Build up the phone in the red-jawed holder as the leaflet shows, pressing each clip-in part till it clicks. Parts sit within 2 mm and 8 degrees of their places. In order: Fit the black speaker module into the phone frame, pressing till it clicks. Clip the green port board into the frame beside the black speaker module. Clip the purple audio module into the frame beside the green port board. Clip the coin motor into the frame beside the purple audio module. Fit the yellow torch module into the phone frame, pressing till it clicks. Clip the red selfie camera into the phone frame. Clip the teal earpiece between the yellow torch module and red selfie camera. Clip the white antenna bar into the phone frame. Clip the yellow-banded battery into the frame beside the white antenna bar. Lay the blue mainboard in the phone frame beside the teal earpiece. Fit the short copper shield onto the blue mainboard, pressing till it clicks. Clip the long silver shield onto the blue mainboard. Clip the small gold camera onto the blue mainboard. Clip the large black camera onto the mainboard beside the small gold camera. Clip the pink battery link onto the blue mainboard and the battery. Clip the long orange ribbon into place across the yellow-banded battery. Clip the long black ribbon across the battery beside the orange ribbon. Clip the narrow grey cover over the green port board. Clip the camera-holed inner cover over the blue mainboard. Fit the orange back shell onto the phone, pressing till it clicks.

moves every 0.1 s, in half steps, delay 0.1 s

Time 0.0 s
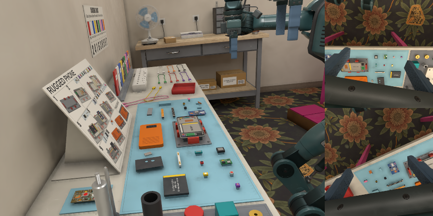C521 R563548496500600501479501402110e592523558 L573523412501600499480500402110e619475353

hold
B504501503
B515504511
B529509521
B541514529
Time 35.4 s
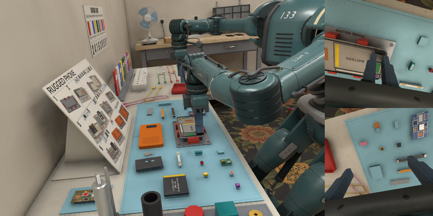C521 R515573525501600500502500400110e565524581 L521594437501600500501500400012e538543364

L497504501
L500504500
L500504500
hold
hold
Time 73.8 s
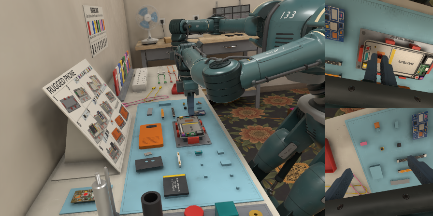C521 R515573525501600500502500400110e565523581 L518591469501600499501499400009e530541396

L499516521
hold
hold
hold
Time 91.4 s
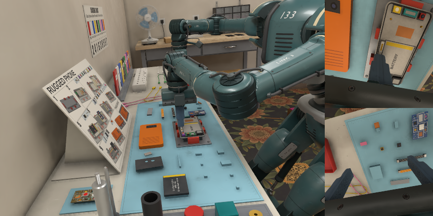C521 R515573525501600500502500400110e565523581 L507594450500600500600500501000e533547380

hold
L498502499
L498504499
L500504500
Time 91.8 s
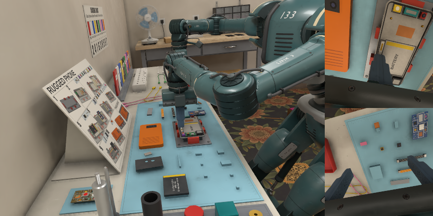C521 R515573525501600500502500400110e565523581 L507595450500600499600500501000e534547380

L500504500
hold
L500504500
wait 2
L500494500
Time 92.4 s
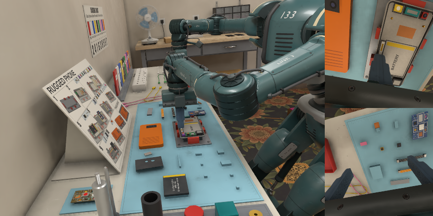C521 R515573525501600500502500400110e565523581 L507595450500600500600500501000e534547380

L499486496500502500500
L495476471500520500500
L490474440500542500540
L487482411500556500540
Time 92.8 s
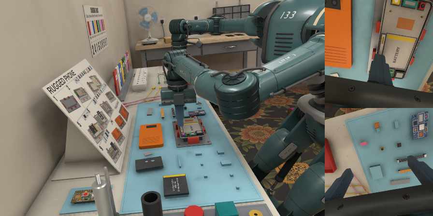C521 R515573525501600500502500400110e565524581 L506591443499600500599501485002e534544374

L486494396500564500540
L484500389501570498540e536478415
L482500389501570498540
L482498389498570499540
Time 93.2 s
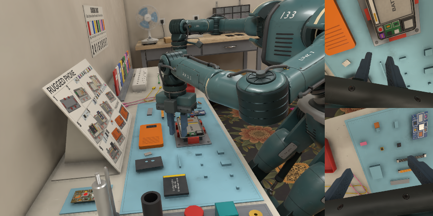C521 R515573525501600500502500400110e565523581 L502590420500600500580500440038e542540356

L483500391498570499540
L483500391500570500540
L484502389500570500533
L484504389498570499500
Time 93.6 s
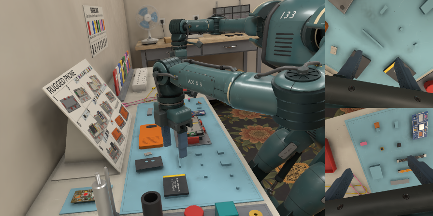C521 R515573525501600500502500400110e565523581 L499590396500600500539500408074e552538343

L486508396498568499500
L489524431500548500500e524492478
L494536466500526500500
L497526489497512501500
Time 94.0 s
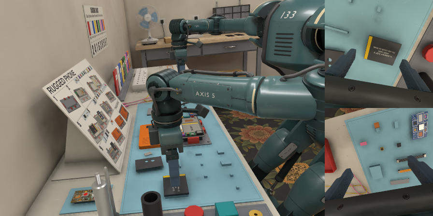C521 R515573525501600500502500400110e565523581 L496595380500600501503501400089e558536338

hold
hold
L502512501
L502524501
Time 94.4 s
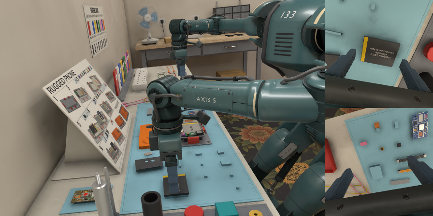C521 R515573525501600500502500400110e565523581 L496596380500600499501499400089e558537338

L502524501501500498500
L500514500
L500506500
hold
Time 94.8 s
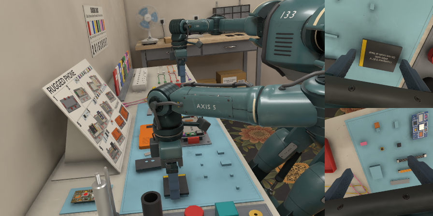C521 R515573525501600500502500400110e565523581 L497600380501600500501500400089e558538338

hold
L500500500500500500482
hold
hold
hold
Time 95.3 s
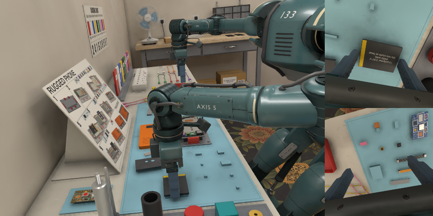C521 R515573525501600500502500400110e565523581 L497600380501600500501500400075e558539338

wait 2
L500490500
L501478504
L504456518
L510442539
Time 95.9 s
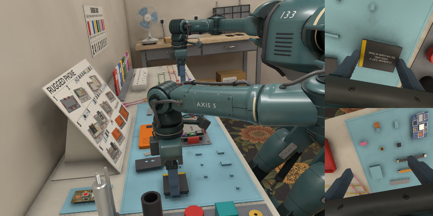C521 R515573525501600500502500400110e565523581 L497598380501600500501500400074e558538338

L519458571
L524484600
L529500611
L530500613e455506548
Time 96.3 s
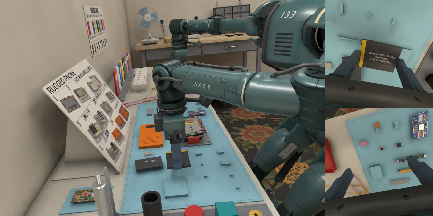C521 R515573525501600500502500400110e565523581 L501590398500600500501500400074e551538345

L530500613
L528500612
L528500612
L528500612
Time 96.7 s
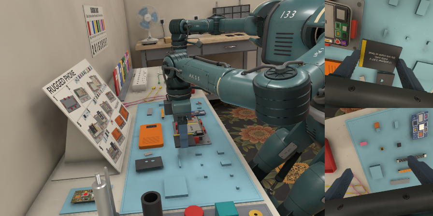C521 R515573525501600500502500400110e565523581 L507590419500600499501499400074e543539354

L531500611
L528502606e465504581
L522510581
L513518549
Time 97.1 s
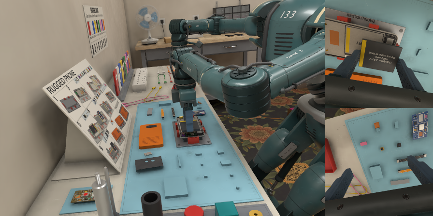C521 R515573525501600500502500400110e565523581 L514590445501600499501499400074e533541375

L506514521
hold
hold
L500500500
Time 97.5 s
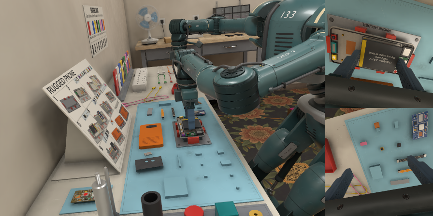C521 R515573525501600500502500400110e565523581 L515593450500600500501500400074e533543377

hold
L500506500
L500510500
L500510500
L500508500
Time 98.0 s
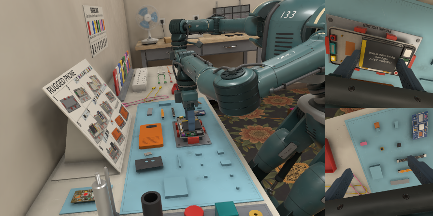C521 R515573525501600500502500400110e565523581 L515594450501600500501500400074e533544377

hold
L498504499500500500504
hold
L500500500
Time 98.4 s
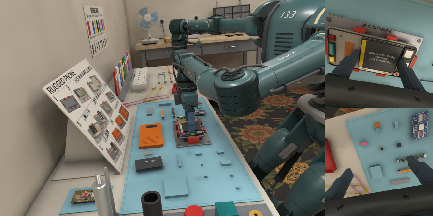C521 R515573525501600500502500400110e565523581 L515595450501600500501500400078e533544377

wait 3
L500494500
L500488500499500502484
L500490500
L500496500500500500500
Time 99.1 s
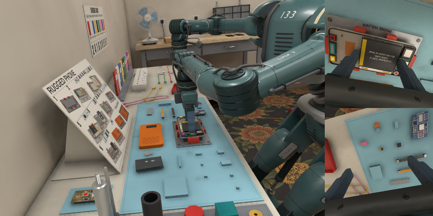C521 R515573525501600500502500400110e565523581 L515594450500600500501500400068e533543377

hold
hold
L502504501
hold
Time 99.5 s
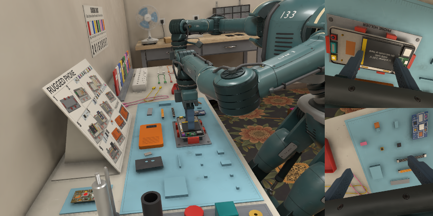C521 R515573525501600500502500400110e565523581 L515593450500600500501500400062e533543377

L502504501
L500504500
L500504500
L500504500
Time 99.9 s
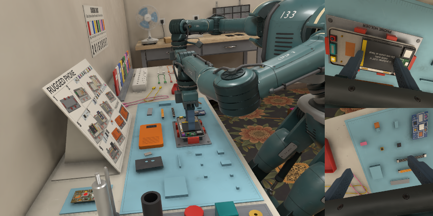C521 R515573525501600500502500400110e565523581 L515594450500600500501500400062e533544377

L500504500
L500506500
hold
hold
R503504492 L500494500
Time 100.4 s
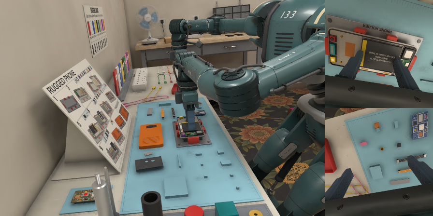C521 R515573525501600500502500400110e565523581 L515595450500600500501500400062e533544377

R507510479 L500482494
R513524454 L502466463
R521536431500500500460 L503458427
R526544414500500500460 L503460400
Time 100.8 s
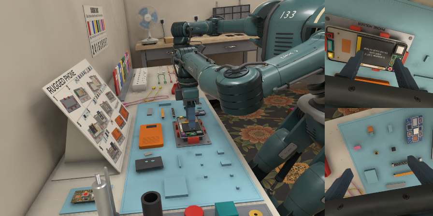C521 R518578516501600500502500400110e560525578 L515589442500600500501500400062e535541370

R531548405500500500460 L505466388e542472404
R532552403498500499460 L507468384
R529556411498502499460 L507470382
R519556441500500500460 L505470382
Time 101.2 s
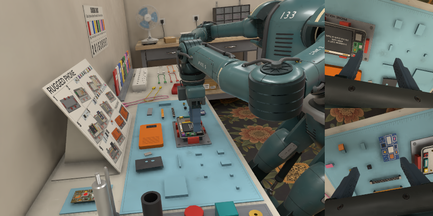C521 R525589496501600500501500400073e547532567 L517581417500600500501500400062e547536349

R509548473500500500460 L505470382
R502528494498500499464 L507468384
R501510498 L507470389
L505476407
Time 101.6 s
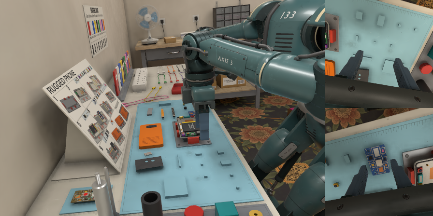C521 R526596492501600500501500400042e546535564 L518575395500600500501500400062e559532336

L503484434
R499500502 L501492466
L499498489
hold
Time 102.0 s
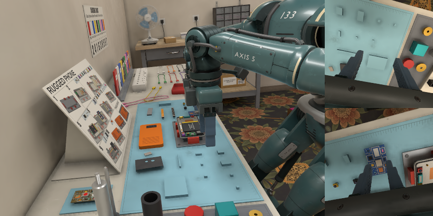C521 R526596492501600500501500400028e546535564 L518572383500600500501500400062e570530330

hold
R500512500
R500524500501500503500
R500524500
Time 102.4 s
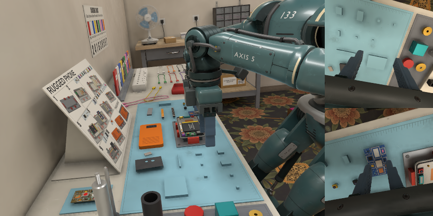C521 R526599492501600500501500400028e546536564 L518572383500600500501500400062e570530330

R501514498e498498499
R500506500
hold
hold
